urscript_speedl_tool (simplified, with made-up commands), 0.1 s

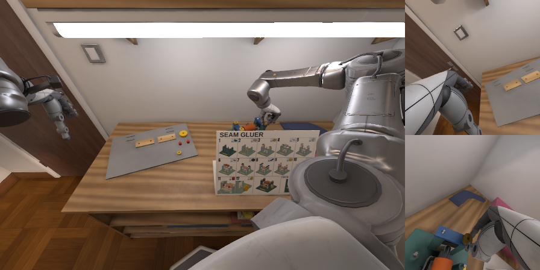R 354 503 606, 0 100 -1, 100 0 9, 5, tips 16 36 133, 17 66 135, 7 48 68, -11 46 60. L -422 288 344, 0 100 0, 50 0 -86, 104, tips 9 10 133, 25 -112 135, 6 -113 135, -11 -113 131. Base. Head -30 44. Camera 649, 0 70 71, 100 0 0

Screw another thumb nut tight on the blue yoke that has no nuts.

right: speedl(in_tool([0.000, 0.000, 0.000, 0.00, 0.00, 0.00]), a=5)
right: rq_move(255)
right: set_thumb([-0.020, -0.210, 0.070])
right: set_index([-0.040, 0.210, 0.090])
right: set_middle([0.000, 0.000, 0.000])
right: set_ring([0.000, 0.000, 0.000])
left: speedl(in_tool([0.000, 0.000, 0.000, 0.00, 0.00, 0.00]), a=5)
left: rq_move(0)
left: set_thumb([0.000, 0.000, 0.000])
left: set_index([0.000, 0.000, 0.000])
left: set_middle([0.000, 0.000, 0.000])
left: set_ring([0.000, 0.000, 0.000])
set_base([0.000, 0.000, 0.00])
set_head([0.00, 0.00])
